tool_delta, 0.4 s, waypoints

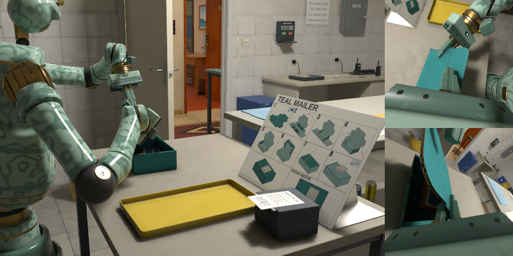R -141 345 1299, 14 44 89, 62 -73 27, 7. L -206 258 1342, 34 82 -46, -88 11 -47, 0. Base. Camera 478, 0 25 97, 100 0 0

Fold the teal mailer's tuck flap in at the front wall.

R500499500500500501493 L493516518501501500500 B500500500
